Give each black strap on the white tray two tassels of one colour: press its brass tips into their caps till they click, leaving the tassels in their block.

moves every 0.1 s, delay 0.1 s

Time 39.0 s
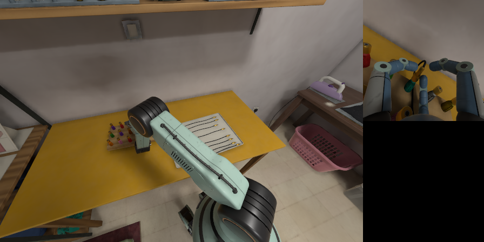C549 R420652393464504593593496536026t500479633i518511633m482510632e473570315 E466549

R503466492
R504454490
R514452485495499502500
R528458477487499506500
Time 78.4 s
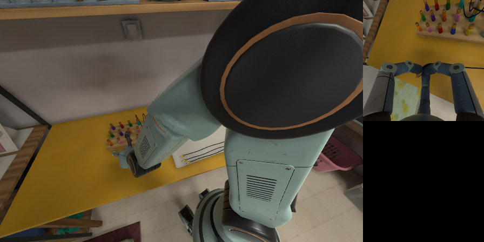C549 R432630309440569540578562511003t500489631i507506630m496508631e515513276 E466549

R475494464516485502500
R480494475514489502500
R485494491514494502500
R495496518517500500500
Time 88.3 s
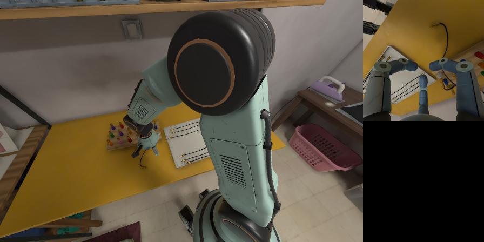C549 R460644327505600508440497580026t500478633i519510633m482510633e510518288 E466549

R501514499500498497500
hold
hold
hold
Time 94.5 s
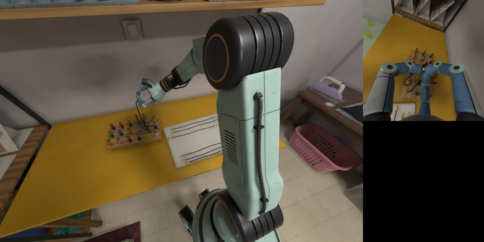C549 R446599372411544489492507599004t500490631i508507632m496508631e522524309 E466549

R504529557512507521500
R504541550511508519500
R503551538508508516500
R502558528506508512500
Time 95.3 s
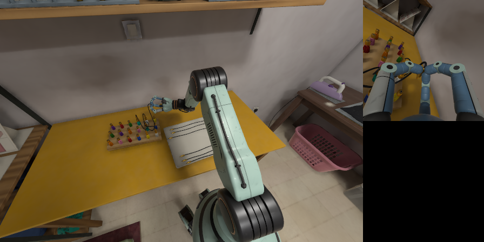C549 R448635399401509511510488599004t500490631i508507632m496508631e519560340 E466549

R500516500t500509495i490492491
hold
Rt500510494
hold
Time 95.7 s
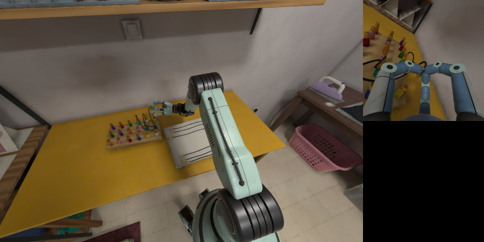C549 R448639399401509512511488599004t500490632i508507632m496508631e519563342 E466549

hold
hold
hold
hold
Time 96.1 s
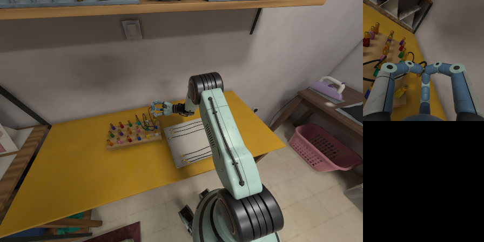C549 R448639399401509512511488599004t500490632i508507632m496508631e519563342 E466549

R500501500
R500507500497501504500
R500513500495501508500
R500518500496500507500
R500519500
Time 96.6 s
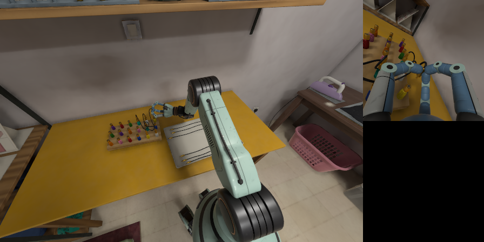C549 R448643399401503512512493599004t500490632i508507632m496508631e518568344 E466549

R500516500
R500511500
hold
R500502500
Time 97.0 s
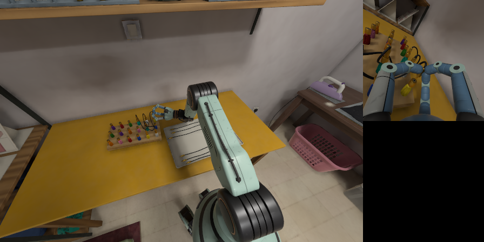C549 R448649399401501512512494599004t500490632i508507632m496508631e518574346 E466549

hold
hold
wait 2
R500502500
R500505500501501501500
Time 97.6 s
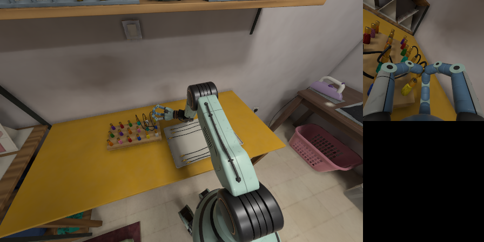C549 R448649399401501512512494599004t500490632i508507632m496508631e518575346 E466549

R500506500
R499505501500500501500
R499504501499500501500
R500504500498500500500
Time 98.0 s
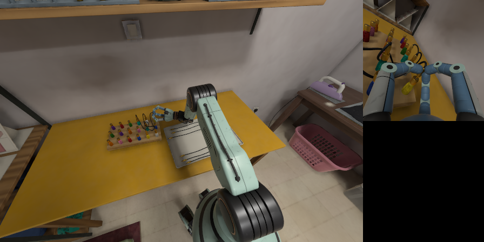C549 R448651400401500513513494599004t500490632i508507632m496508631e517578347 E466549

Ri489491490m508490491
R500503500t500512493i487490489m509489489
Rt500513492i486490487m511488488
Rt500513491i485489486m511487487
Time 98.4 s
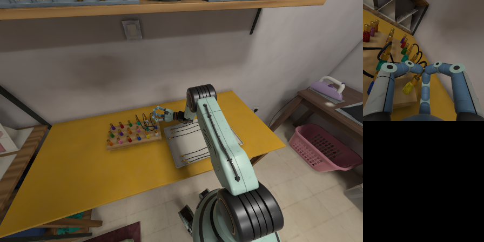C549 R447652400401500513513495599004t500490632i508507632m496508631e517578347 E466549

Rt500514490i484488484m512487485
R500504500499500500500t500515490i483488484m513486484
R501506499498500500500
R501507499497500499500i482488483
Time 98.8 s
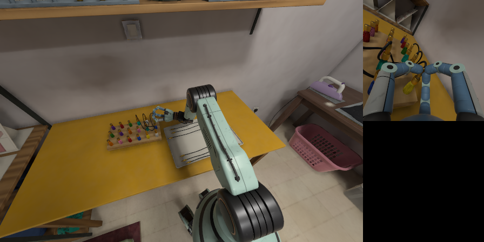C549 R447652400401500513513496599004t500490631i508507632m497508631e517578347 E466549

R500508500
hold
hold
hold
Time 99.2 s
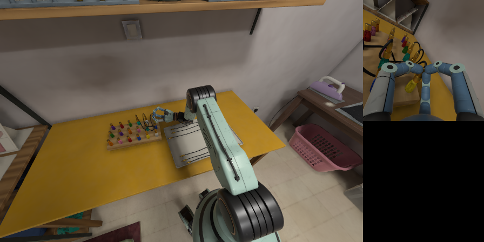C549 R448654399401501513513498599004t500490632i508507632m497508631e517579347 E466549

hold
R500501500i483488484m514488485
R500500500t500508494i489492490m507492491
R500499500t500497499i501499497m495499498
Rt500489502i509503501m487504501
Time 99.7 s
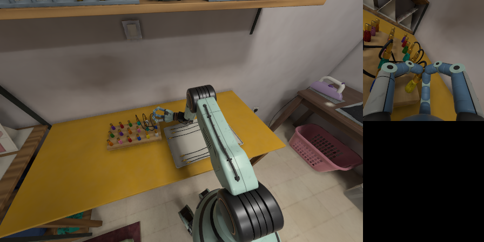C549 R448654399401501513513498599005t500489631i508507631m496509631e517579347 E466549

Rt500489502i511504501m486505502
Rt500491501m486502502
Rt500497500i504502501m494500501
hold
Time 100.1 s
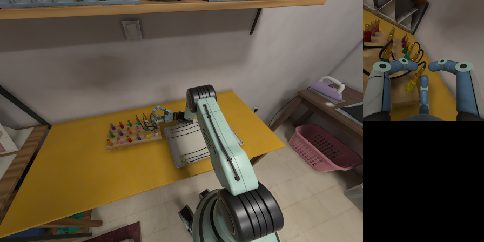C549 R448654399401501513513498599028t500478633i518510632m481511632e517579347 E466549

Rt500501500m501499500
hold
hold
hold
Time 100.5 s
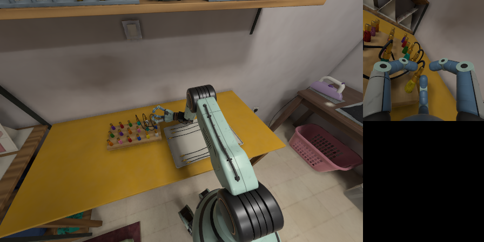C549 R448654399401501513513498599026t500479633i519510633m482511632e517579347 E466549

hold
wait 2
R504488500
R507475499
R509462499
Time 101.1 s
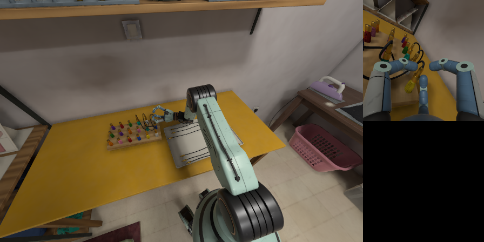C549 R449650399401501513513498599026t500479633i519510633m482510632e519574346 E466549

R511455497
R517454486500500498500
R523459473499499495500
R527468463499499493500
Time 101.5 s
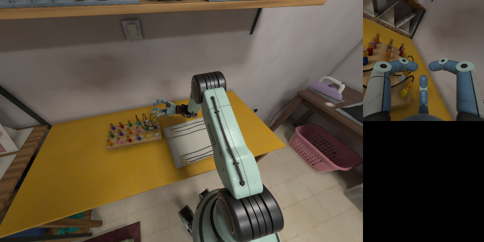C549 R455632395401504513513498599026t500479633i519510633m482510632e523553338 E466549

R530476456499498492500
R531482453500497491500
R531485451500496491500
R531487451500497491500
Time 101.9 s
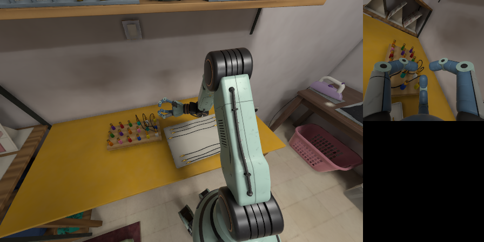C549 R467622378402515512512497599026t500479633i519510633m482510632e528538327 E466549

R531488451500498491500
R528490454499499493500
R525493460498500495500
R519495469498500496500
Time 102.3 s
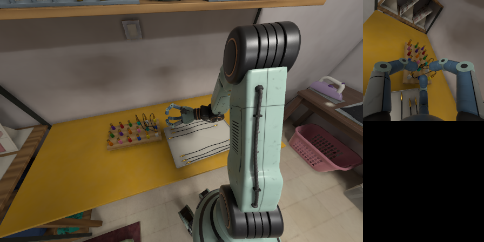C549 R481617355404527511511497599026t500479633i519510633m482510632e535521308 E466549

R513497478499501497500
R507499488499501499500
hold
hold
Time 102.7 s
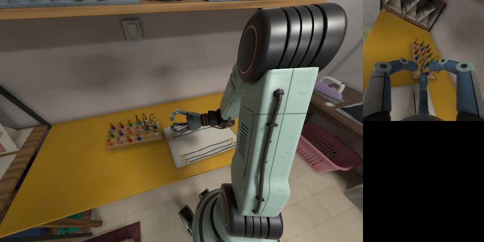C549 R486616347406530513513498599026t500479633i519510633m482510632e536518303 E466549

hold
hold
B500503499
B501507497
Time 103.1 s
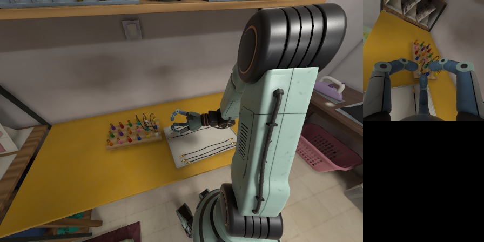C549 R486616347405530512512498599026t500479633i519510633m482510632e536519303 E466549

B502513494
B503518492
B504522490
B505526489
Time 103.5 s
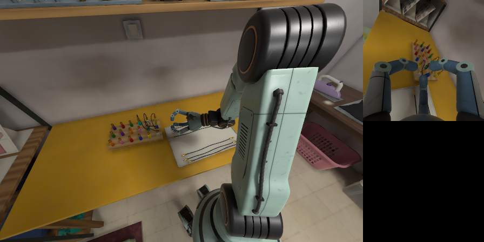C549 R486616347405530512512498599026t500479633i519510633m482510632e536519303 E466549

B506530487
B506532486
B506534485
B506536484
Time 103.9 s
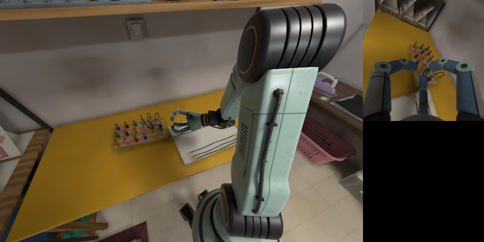C549 R486616347405530512512498599026t500479633i519510633m482510632e535519302 E466549

B506537484
B507536484
B507534485
R501500501 B506533485
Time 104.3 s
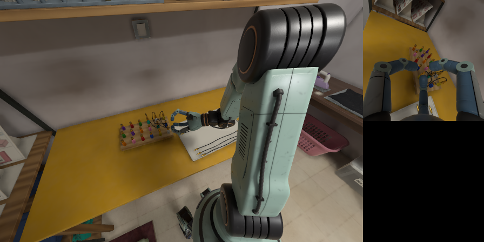C549 R486616347405530512512498599026t500479633i519510633m482510632e537519304 E466549

B505531486
B505528488
B504524490
B503519491
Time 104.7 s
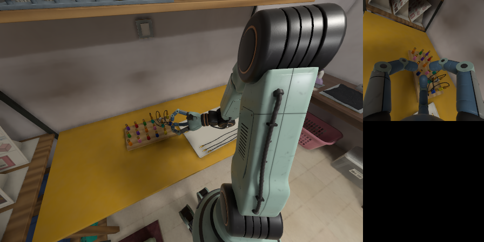C549 R486616347405530512512498599026t500479633i519510633m482510632e537519304 E466549

B503515493
B502510496
hold
B500501499
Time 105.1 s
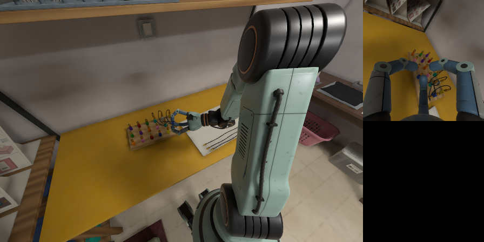C549 R486616347405530512512498599026t500479633i519510633m482510632e537519303 E466549

hold
B500502499
B501504499
B501504498
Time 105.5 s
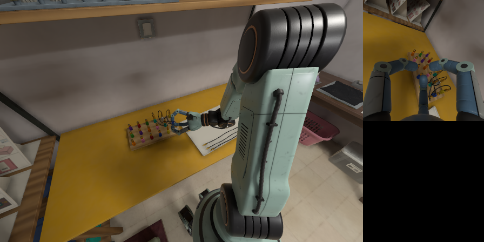C549 R486616347405530512512498599026t500479633i519510633m482510632e536519303 E466549

B501505498
B501506498
B501506497
B501507497
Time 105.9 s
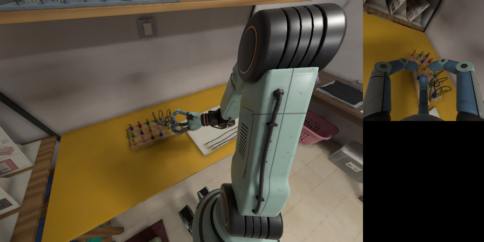C549 R486616347405530512512498599026t500479633i519510633m482510632e536519303 E466549

B501508497
B501508496
B502508496
B502509496
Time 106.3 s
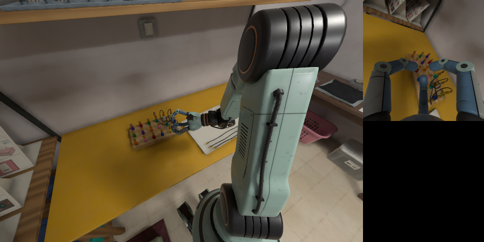C549 R486616347405530512512498599026t500479633i519510633m482510632e536519303 E466549

B502510496
B501510496
B501510495
B502510495
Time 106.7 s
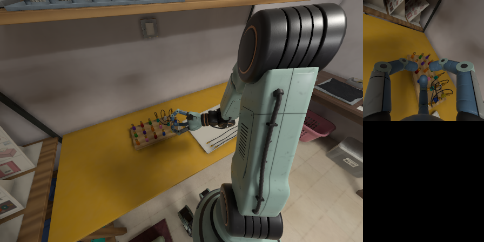C549 R486616347405530512512498599026t500479633i519510633m482510632e536519303 E466549

B502511495
B502511496
B502510496
B502510496
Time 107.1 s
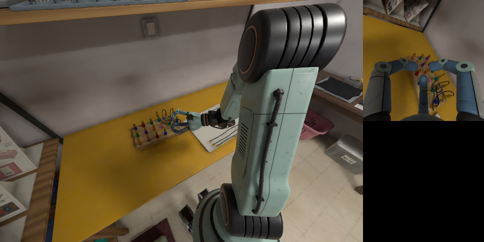C549 R486616347405530512512498599026t500479633i519510633m482510632e536519303 E466549

B502510495
B501510495
B501509496
B501509496
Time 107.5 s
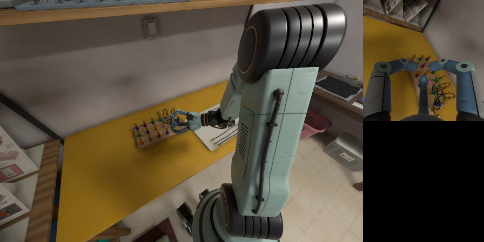C549 R486616347405530512512498599026t500479633i519510633m482510632e536519303 E466549

B502509496
B502508497
B501507497
B501506497
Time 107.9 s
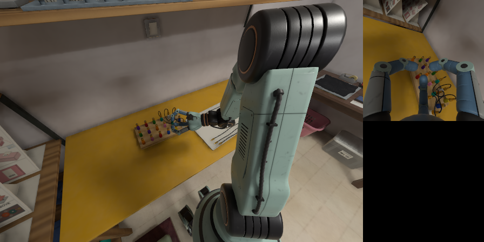C549 R486616347405530512512498599026t500479633i519510633m482510632e537519303 E466549

B501506497
B501505498
B501504499
B500503499
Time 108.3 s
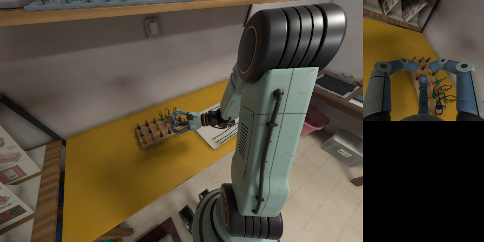C549 R486616347405530512512498599026t500479633i519510633m482510632e536519303 E466549

B500502499
hold
hold
hold
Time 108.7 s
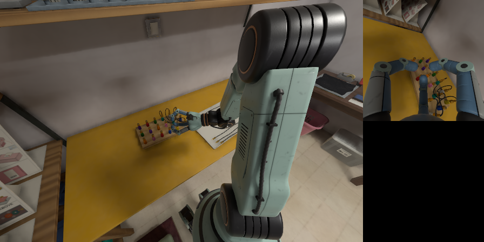C549 R486616347405530512512498599026t500479633i519510633m482510632e536519303 E466549

hold
hold
hold
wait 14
R512502503495504498500
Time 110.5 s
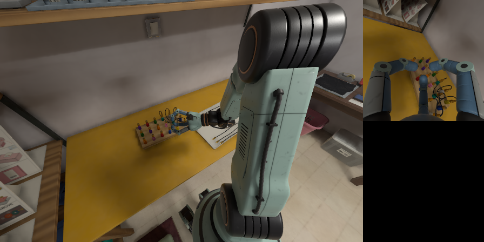C549 R486616347405530512512498599026t500479633i519510633m482510632e536519303 E466549

R525504506488508496500
R535506509481512493500
R541507511475515491500
R541508511471517489500
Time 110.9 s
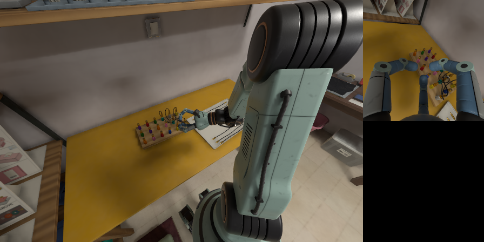C549 R501619350411543518530523593026t500479633i519510633m482510632e540517299 E466549

R538510510470517488500
R535511510471518488500
R532511509472519488500
R530511509473520487500
